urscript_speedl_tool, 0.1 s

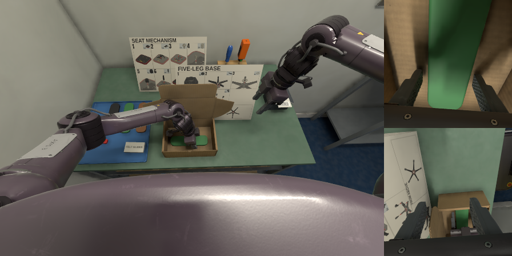R 265 503 364, -20 98 -1, 3 0 -100, 60. L 14 750 311, 25 97 1, -5 0 100, 70. Base. Camera 1572, 0 89 46, 100 0 0

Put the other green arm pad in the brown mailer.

speedl(in_tool([0.000, 0.000, 0.000, 0.00, 0.00, 0.00]), a=5) # right
rq_move(116) # right
speedl(in_tool([-0.010, -0.008, -0.123, 0.00, 0.00, 0.00]), a=5) # left
rq_move(92) # left
set_base([0.000, 0.000, 0.00])
